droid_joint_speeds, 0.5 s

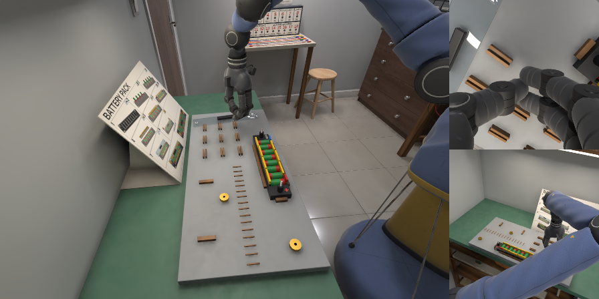R joints 1 127 -9 116 -65 29 24, 525 -653 924, 0 -1 -100, -8 100 -1, 0, tips 0 -7 175, 15 5 177, -15 5 177. Torso joints 469. Base. Camera 930 -92 1332, -40 -66 -64, -83 55 -5

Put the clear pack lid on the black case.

[0.06, -0.08, -0.15, -0.17, -0.07, -0.02, 0.25, 0.84, 0.000, -0.051, 0.011, 0.000, 0.049, 0.008, 0.000, 0.046, 0.009, 0.000, 0.000, 0.000, 0.000]
